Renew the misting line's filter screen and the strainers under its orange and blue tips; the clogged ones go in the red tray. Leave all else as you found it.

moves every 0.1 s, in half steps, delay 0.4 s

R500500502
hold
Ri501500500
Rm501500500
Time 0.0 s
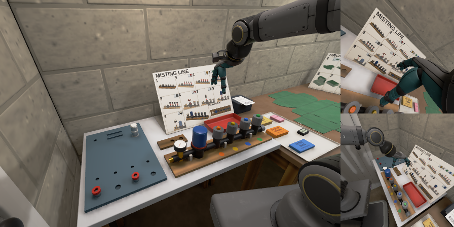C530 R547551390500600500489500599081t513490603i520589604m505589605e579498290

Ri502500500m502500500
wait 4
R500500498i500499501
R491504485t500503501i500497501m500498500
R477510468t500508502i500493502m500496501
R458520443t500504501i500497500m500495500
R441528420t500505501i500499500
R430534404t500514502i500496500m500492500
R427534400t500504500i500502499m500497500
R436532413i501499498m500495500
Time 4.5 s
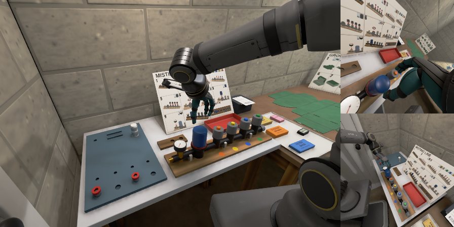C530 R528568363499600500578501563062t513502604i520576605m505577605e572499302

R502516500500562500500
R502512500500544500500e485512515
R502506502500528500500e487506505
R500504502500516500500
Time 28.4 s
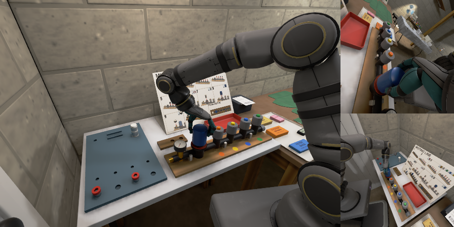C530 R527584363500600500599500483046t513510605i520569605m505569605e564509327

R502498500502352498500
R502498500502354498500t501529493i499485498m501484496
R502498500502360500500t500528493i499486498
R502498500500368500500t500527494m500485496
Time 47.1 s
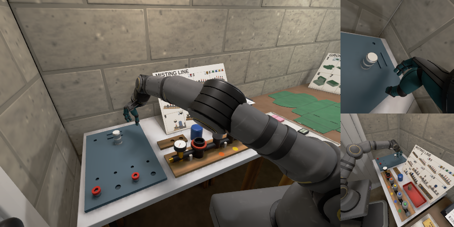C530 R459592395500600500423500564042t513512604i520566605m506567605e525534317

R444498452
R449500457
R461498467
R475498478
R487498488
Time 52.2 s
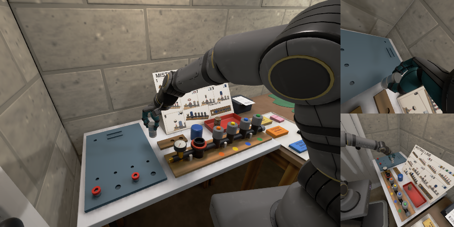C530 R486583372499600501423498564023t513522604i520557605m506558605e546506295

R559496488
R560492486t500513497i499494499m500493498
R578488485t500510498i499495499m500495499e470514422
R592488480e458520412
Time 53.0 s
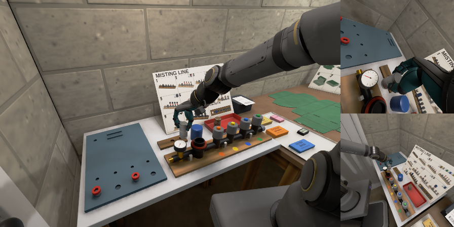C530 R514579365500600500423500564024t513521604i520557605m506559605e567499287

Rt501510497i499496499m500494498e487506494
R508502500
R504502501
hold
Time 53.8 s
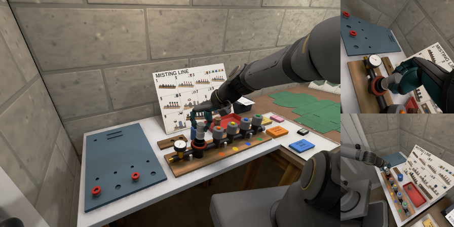C530 R528579362500600500423500564024t513521604i520556605m505558605e559503276

R500522500e498498509
R498530500e496498513
R500532500e495498515
R500530502e499496516
R502524502
R502518502
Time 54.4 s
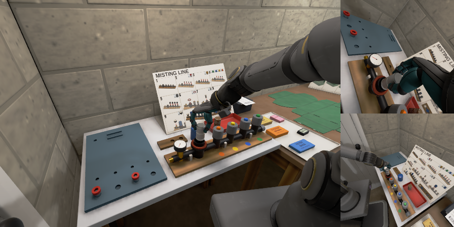C530 R528580362500600500423500564024t513521604i520556605m505558605e559503276

R502512502t500508499i500497500m500496499
Rt500503500i500499500m500499500
Rt500499500i500501500m500501500
Rt500499500
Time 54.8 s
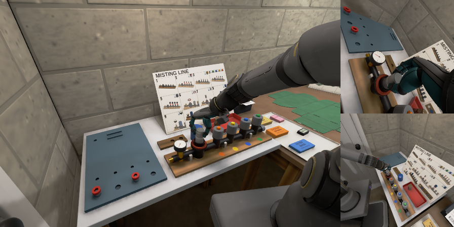C530 R527585362500600500423500564024t513521604i520556605m505558605e559502279

Rt500498500i500502500m500502500
Rt500498500i500503500m500502500
Rt500494500i500507500m500506500
Rt500494500i500507500
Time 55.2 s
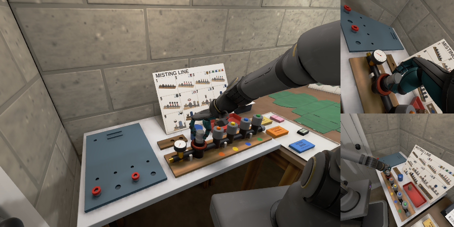C530 R527586362500600500423500564026t513520604i520558605m505560605e559502280

Rt500495500
Rt500497500
Ri500501500
hold
hold
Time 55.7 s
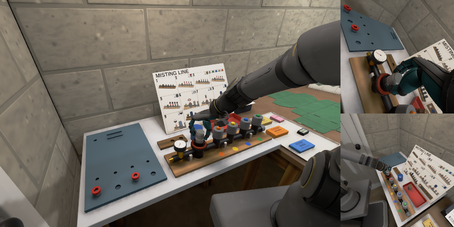C530 R527587362500600500423500564036t512515604i520564605m505565605e559502280

hold
R500478500
R501460506t500497500i500503500m501503500e494506481
R504452532e504496509
R508464560
R511490577t500495500i500505500m500505500
R511512577
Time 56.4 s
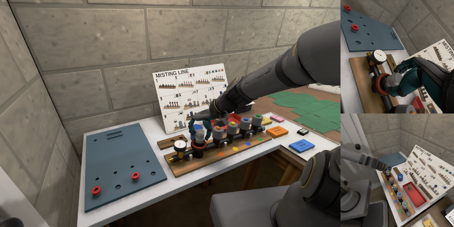C530 R527586362500600500423500564041t512512604i520566605m505566605e559502280

R510524569
R509526567e635494624
R507532576t500497500i500503500m500503500e645514636
R505544587503500504500t500498500i500502500m500502500e619532640
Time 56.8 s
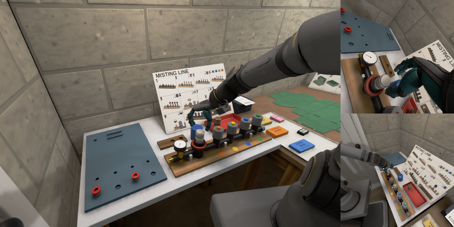C530 R528580369501600500423501564048t512509604i520570605m506570605e561500285

R503554577t500497500i500503500m500503500
R503552556
R504536532
R503520516e512514528
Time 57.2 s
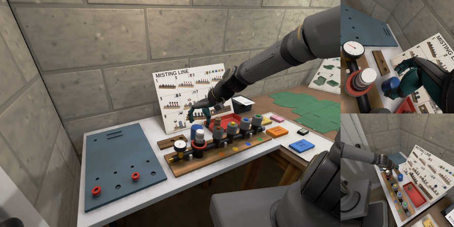C530 R530584380501600499423501564055t512506604i520573605m506573605e579498304

R504510507
R501506504
hold
hold
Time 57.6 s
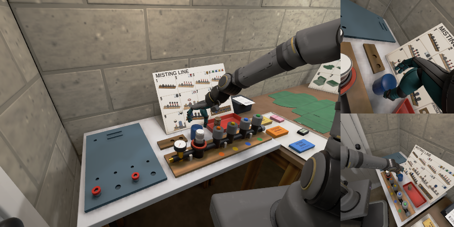C530 R530592390499600500423500564060t512503604i520576605m506576605e588504320

hold
R502514500
R502530500
R502544500
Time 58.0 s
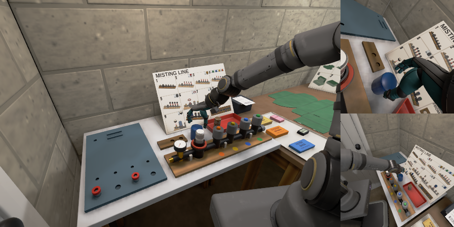C530 R530593391500600500423500564060t512503604i520576605m506576605e589505322

R500546500
R500538502
R500528500t500503500i500498500m500497500
R502518502t500509500i500492500m500492500
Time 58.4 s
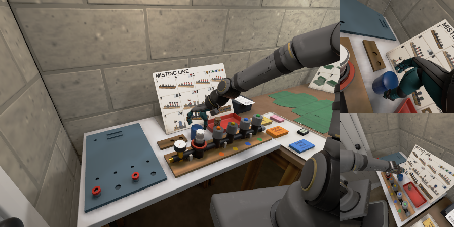C530 R530596391500600500423500564060t512503604i520576605m506576605e589505323

R500510500t500512500i500489500m500488500
Rt500502500i500497500m500496500
R500502500t501505500i500499500
R502502500t501514499i499496500m500496499
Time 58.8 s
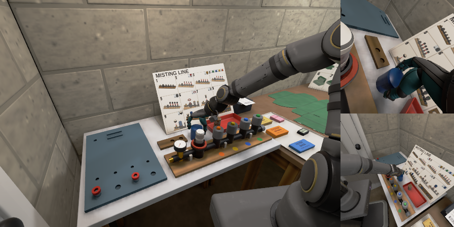C530 R530602392500600500423500564058t512504604i520575605m506575605e589508327

Rt502522497i499492499m500492498
Rt502520497m500491498
Rt502521496i499489499m499488498
R500490500
R500470500500498500500t501521496
R501438496500492500500
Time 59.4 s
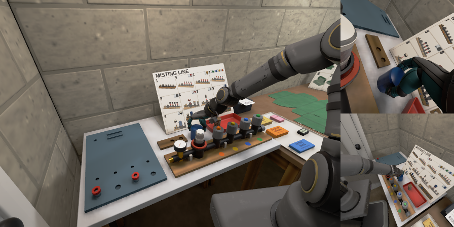C530 R530603391500600500423500564046t513511605i520570605m506570605e589508328

R500404488500482500500
R499384476500468500500e517476442
R499380462500450500500e524482446
R496386448498430500500e533492461
R495396434498412500500
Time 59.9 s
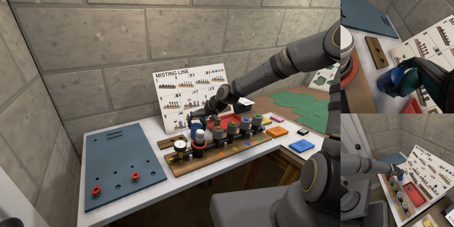C530 R530600391500600500423500563046t513511604i520570605m505569605e590507325

R495410424498400500500
R496426419500394500500
R497444421500396500500
R496460429498406500500
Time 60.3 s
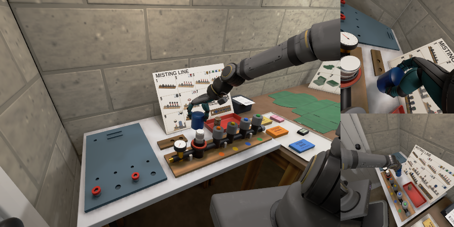C530 R530581386500600501410500544046t513511604i520570605m505569605e593504317

R496478440498420500500
R497490452498436500500t500521496m501489498
R499500464498452500500
R499506476498466500500
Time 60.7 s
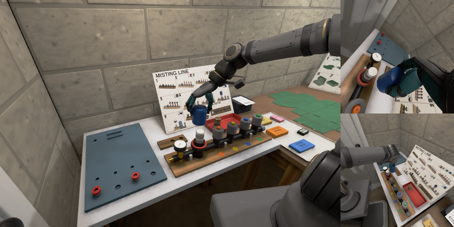C530 R529569374500600501401500490046t513511604i520570605m505569605e600506318

R499508486498480500500
R501510494500488500500
R501508496
R502506498
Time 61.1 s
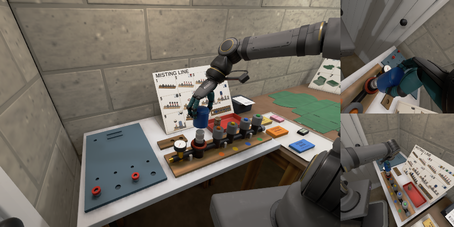C530 R528566365500600501412500452046t512511604i520570605m505569605e603510323

hold
hold
hold
R500504500500492500500
